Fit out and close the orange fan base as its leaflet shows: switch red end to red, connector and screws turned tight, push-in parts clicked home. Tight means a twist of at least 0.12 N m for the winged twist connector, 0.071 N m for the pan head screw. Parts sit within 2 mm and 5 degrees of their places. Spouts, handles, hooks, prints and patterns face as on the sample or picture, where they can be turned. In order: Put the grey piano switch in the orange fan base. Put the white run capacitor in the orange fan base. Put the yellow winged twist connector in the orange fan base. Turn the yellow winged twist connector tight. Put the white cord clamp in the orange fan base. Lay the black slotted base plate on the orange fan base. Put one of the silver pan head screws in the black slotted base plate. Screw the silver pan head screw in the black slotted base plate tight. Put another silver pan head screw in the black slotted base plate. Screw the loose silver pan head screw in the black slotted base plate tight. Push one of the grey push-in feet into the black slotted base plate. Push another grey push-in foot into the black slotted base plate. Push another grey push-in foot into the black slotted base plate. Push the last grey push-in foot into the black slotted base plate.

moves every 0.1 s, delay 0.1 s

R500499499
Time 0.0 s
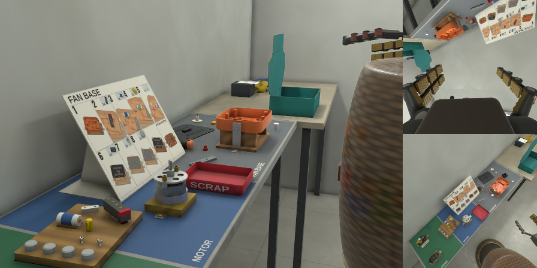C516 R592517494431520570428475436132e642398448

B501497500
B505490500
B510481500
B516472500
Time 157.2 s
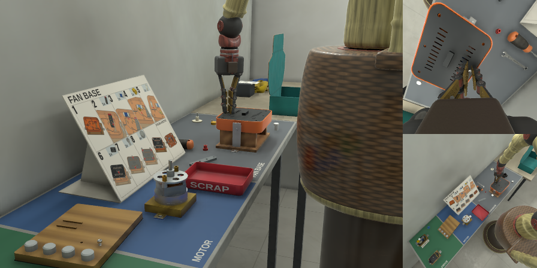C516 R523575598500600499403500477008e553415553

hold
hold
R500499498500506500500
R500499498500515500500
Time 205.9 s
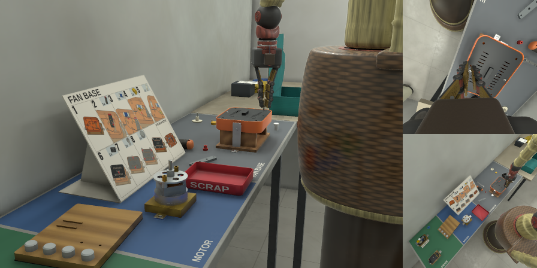C516 R553569587501600499401501489007e570403550

hold
hold
hold
hold
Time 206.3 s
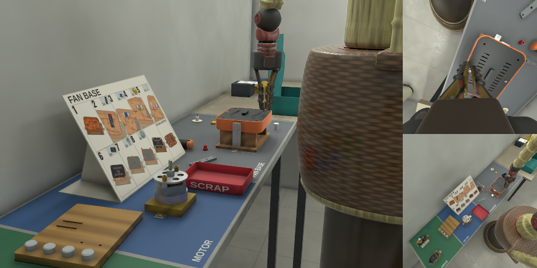C516 R553570587501600499401501489007e570404550

hold
R499498499
R499498498
R499498498
hold
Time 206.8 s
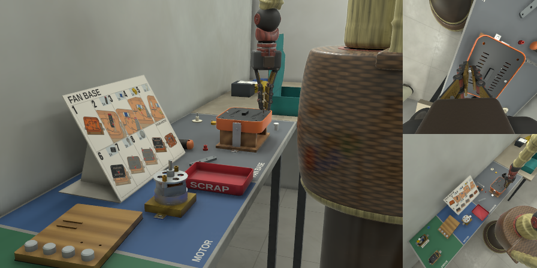C516 R553570587501600499401501489007e569404550

hold
R501499498500496500500
R501500497500492500500
R502502497500491500500
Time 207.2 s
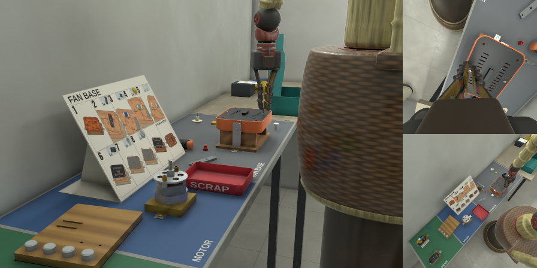C516 R553570587501600499401501486007e569404550

R501503498500492500500
R501504498
R501505498
hold
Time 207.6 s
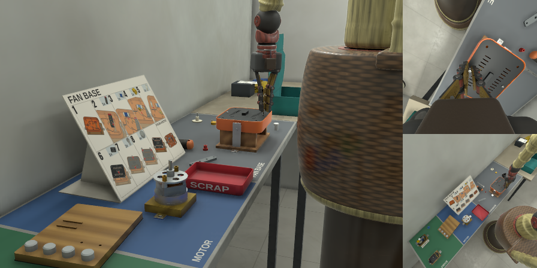C516 R553572587501600499403501477007e569405552

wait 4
R501499498
hold
hold
R501501498
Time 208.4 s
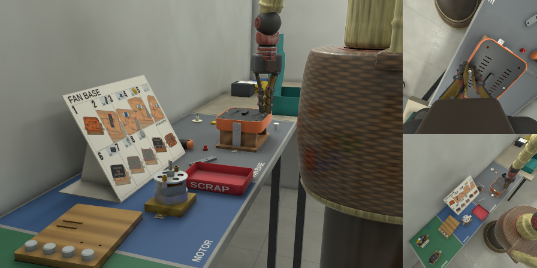C516 R553573586501600499403500477007e569406552

R501504498
R501505498
R500504498
R501502498
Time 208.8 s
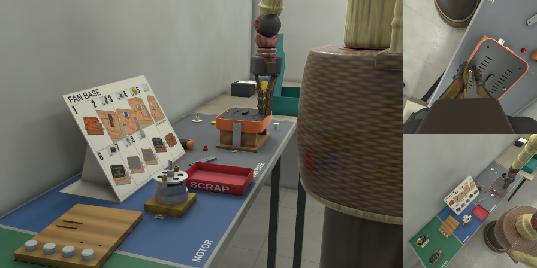C516 R553575586501600499403500477008e568407553

hold
hold
R501501498500509500500
R500501498500519500500
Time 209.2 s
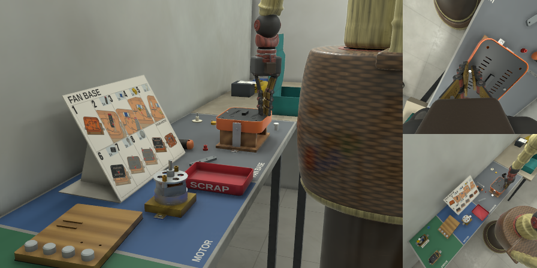C516 R553575586500600499402500481008e568407553

R500501498500529500500
R499501499500535500500
R499501499500538500500
R499501499500539500500
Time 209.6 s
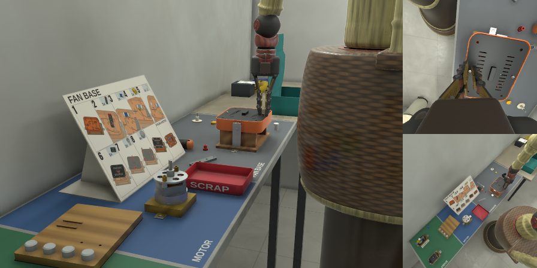C516 R552575586500600499404501528008e568407553

R499501500500539500500
R499501500500539500500
R500500500500538500500
R500500500500538500500
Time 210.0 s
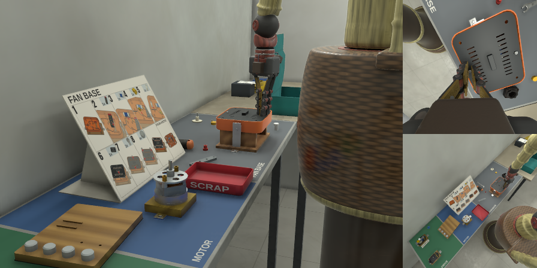C516 R551575587500600499433501574008e568408553

R500500501500539500500
R500500501500539500500
R501500501500539500500
R501500501500539500500
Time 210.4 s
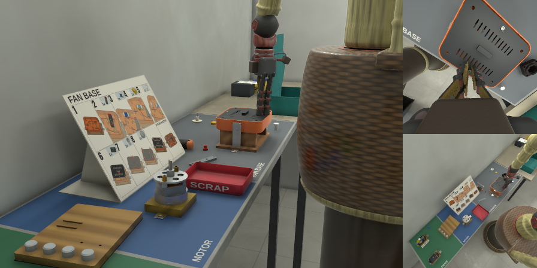C516 R551575588500600499483501599008e568408553

R501500501500539499500
R502500501500539499500
R502500501500539500500
R502500501501539500500
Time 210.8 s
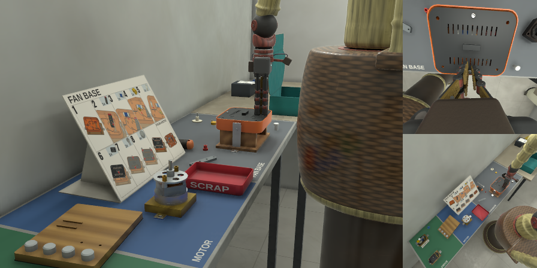C516 R551575589501600499538501592008e568408553

R503500501501538500500
R503500501501538500500
R503500501500539500500
R503500500500539500500
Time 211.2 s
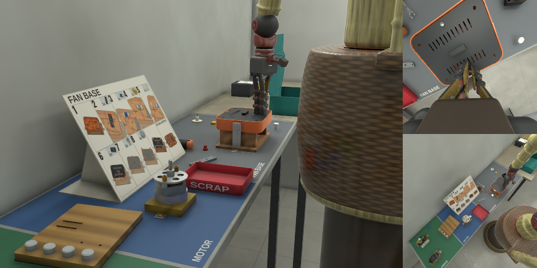C516 R552575589500600499581501558008e568408554

R504500500500539499500
R504500500501539499500
R504500499501538499500
R504499499501538500500
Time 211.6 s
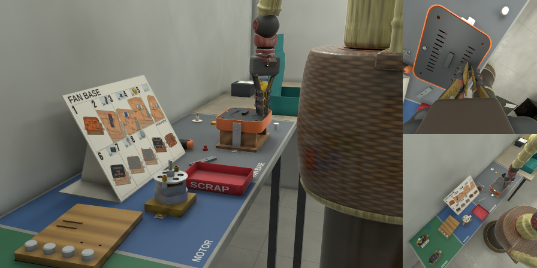C516 R552575590500600499600500506008e569408554

R504499499500539500500
R504499498500539499500
R504499498500539499500
R504499498500538499500
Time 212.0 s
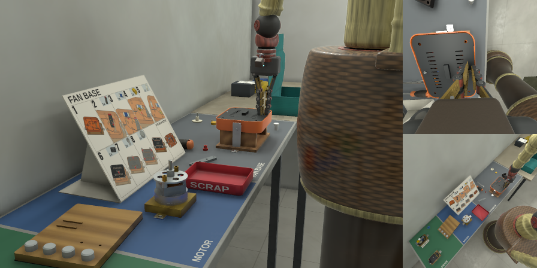C516 R553575589500600499588499452008e569408554

R504499497500538500500
R503499497501539500500
R503499497500539499500
R503499497500539499500
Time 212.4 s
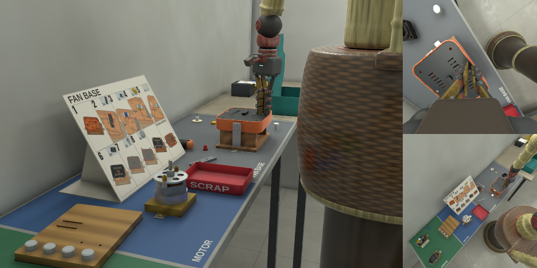C516 R554575589500600499549499413008e570408554

R503499496500539499500
R502499496500539499500
R502499496500538499500
R502499496500538500500
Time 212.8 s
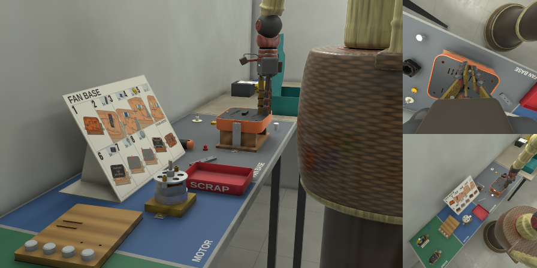C516 R554575588500600499496499400008e570408553

R501499496500539500500
R501499496500539499500
R501499497500539499500
R500499497500538500500
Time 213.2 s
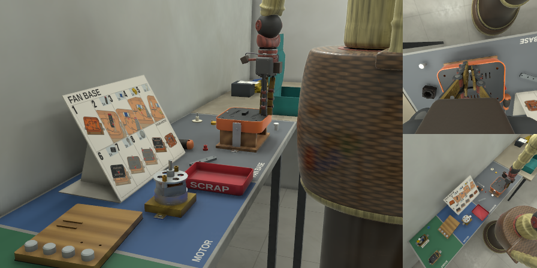C516 R554575587500600499444500417008e569407553

R500499497500533500500
R500499497500525500500
R501498498500515500500
hold
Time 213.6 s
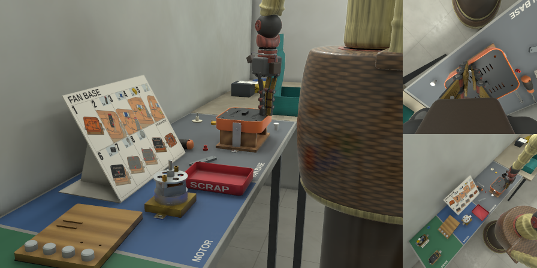C516 R553575587500600499418500443008e569407552

hold
Re495502505
hold
hold
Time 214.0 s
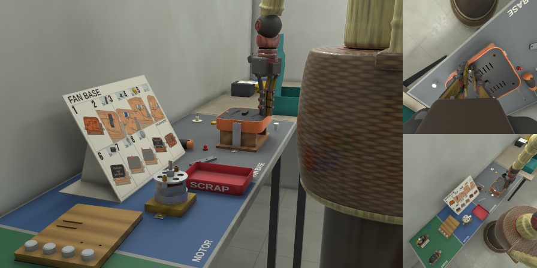C516 R553575587500600499417500444008e569407553

R501498498500500499510
R501498498500500499508
hold
hold
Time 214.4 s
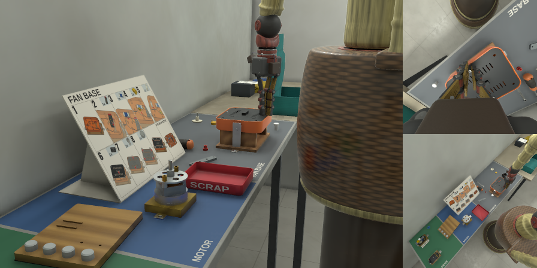C516 R554575586501600499417500444011e569407553

hold
R500499500
R500499500500498500500
R500497499500492500500
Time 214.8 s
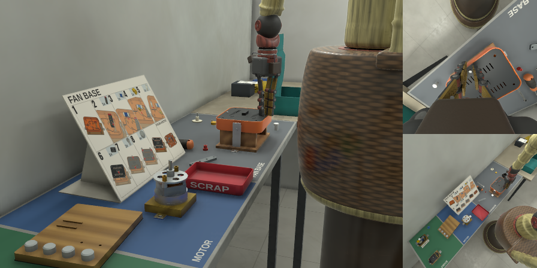C516 R554575587501600499418500443016e569407553

R501495499500482500500
R502496499500467501500
R502497500500453501500
R501498501500447500500
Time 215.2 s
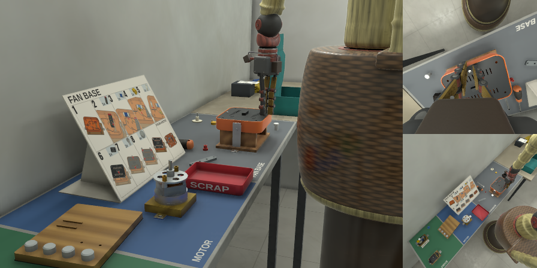C516 R554574587500600499450499413016e569407553

R501498502500445500500
R500499501500445500500
R500499500500445500500
R500498500500445500500
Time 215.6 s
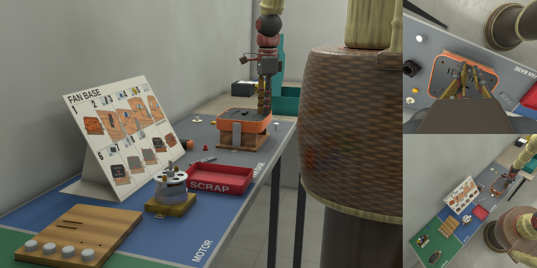C516 R554574588501600499528499404016e569407553

R500498500500445500500
R499498501500445500500
R499498500500445500500
R498498500500445500500
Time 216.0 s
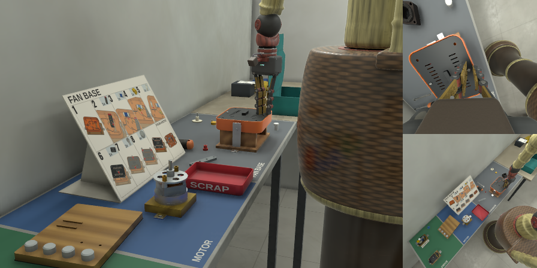C516 R554574589501600499588499453016e569407553

R498499499500445500500
R498499499500445500500
R499498499500445500500
R499498498500445500500
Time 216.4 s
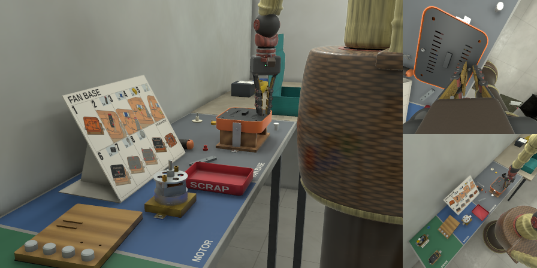C516 R553574589501600499595499531016e568407553

R498498497500445500500
R498498497500445500500
R499498497500445500500
R500499497500445500500
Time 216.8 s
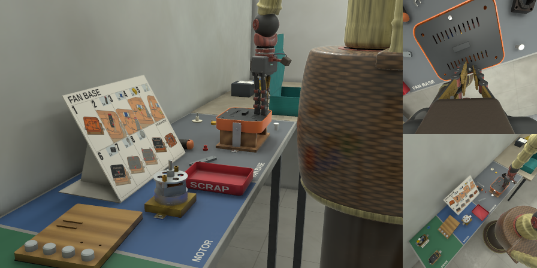C516 R552574588501600499543500590016e568407553

R500499497500445500500
R501498496500445500500
R501498496500445500500
R501498497500445500500
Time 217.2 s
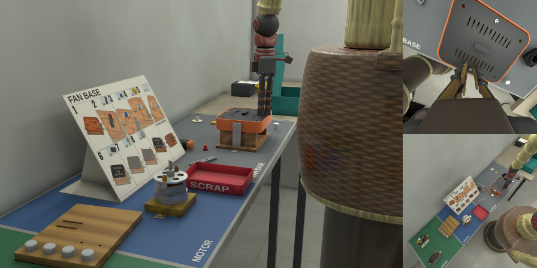C516 R552574587501600499465501594016e568407553

R501498497500445500500
R502498497500445500500
R502499498500445500500
R502499499500445500500
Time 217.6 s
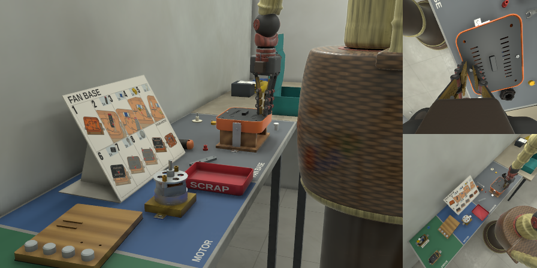C516 R553574586501600499408501540016e568407553

R502498499500448500500
R502500498500459500500
R501501498500473500500
R500501498500487500500
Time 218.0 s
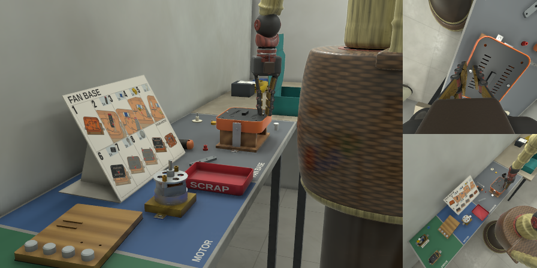C516 R553575586501600499402501481016e568407553

hold
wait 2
R501497499
R501496499
hold
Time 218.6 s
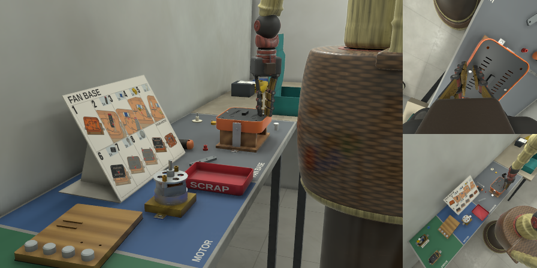C516 R553575586501600499402501478016e568407553

R500498499
R499498500
hold
R500499499
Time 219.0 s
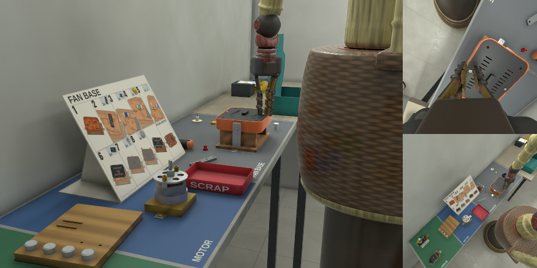C516 R553574587501600499402501478016e568407553

R501501498
hold
hold
hold
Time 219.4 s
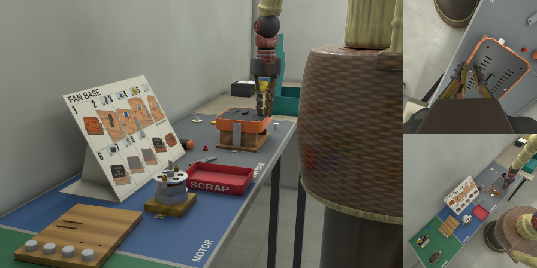C516 R553575587501600499402501478016e568407553

hold
R500498499500500500484
hold
hold
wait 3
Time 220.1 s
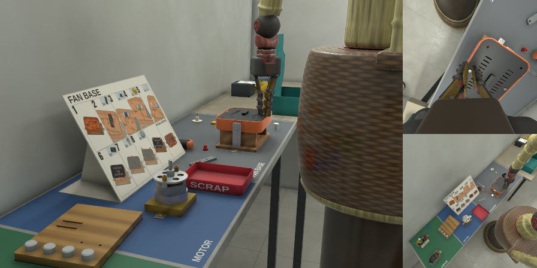C516 R553575587501600499402501478008e568407553

hold
hold
R501498498500501500500
R500498498500510500500
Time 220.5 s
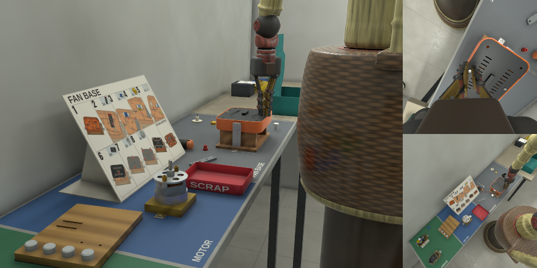C516 R553575587501600499402501478007e568407553

R500498498500521500500
R499498498500531500500
R499499499500538500500
R498499499501541500500
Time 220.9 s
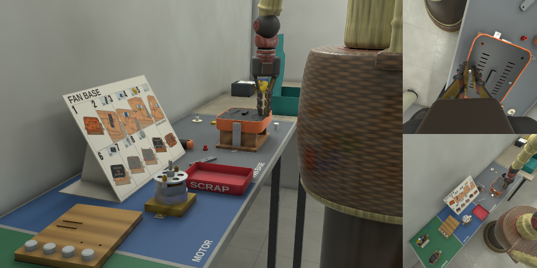C516 R552575587501600499401501512007e568407553

R498499499501542500500
R498498500500542500500
R499498500500542500500
R499499501500542500500
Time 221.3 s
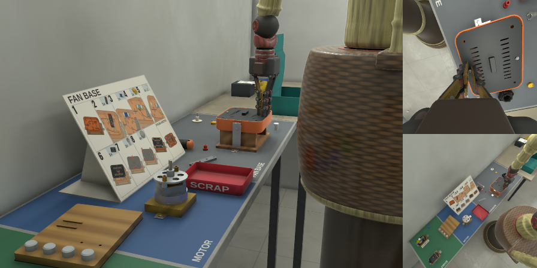C516 R552575587501600499426501567007e567408553

R499499501500542500500
R499499501500542500500
R500499501501542500500
R500499501501542500500
